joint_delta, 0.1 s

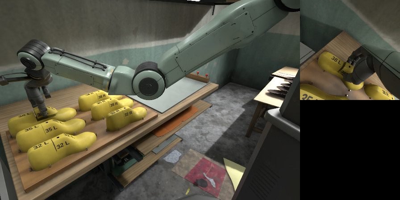R joints -70 47 62 -24 -82 41, 397 688 91, -3 -2 -100, 89 45 -3, 35, tips 21 27 149, 31 80 150, 9 83 150, -13 52 67. Torso joints 662. Base. Camera -256 448 444, 83 -28 -48, -31 -95 2

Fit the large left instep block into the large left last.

R501500494505509492485t503526493i498487497m499488496r500500500 B500500500
